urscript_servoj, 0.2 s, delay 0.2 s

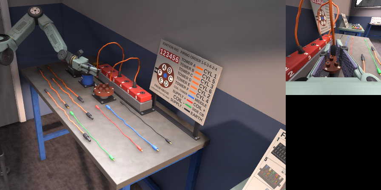R joints -40 119 107 130 37 -30 32, 681 -344 164, 45 -89 -11, -89 -45 2, 14. Torso joints 602. Base. Camera 76 -1790 909, 47 73 -50, 86 -51 7
servoj([-0.7022, 2.0754, 1.8659, 2.2696, 0.6480, -0.5186, 0.5573])
rq_move(225)
set_torso([0.602])
set_base([0.000, 0.000, 0.0000])

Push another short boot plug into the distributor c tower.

servoj([-0.4831, 1.9231, 1.9157, 2.1498, 0.4131, -0.6292, 0.8700])
rq_move(255)
set_base([0.000, 0.000, 0.0001])
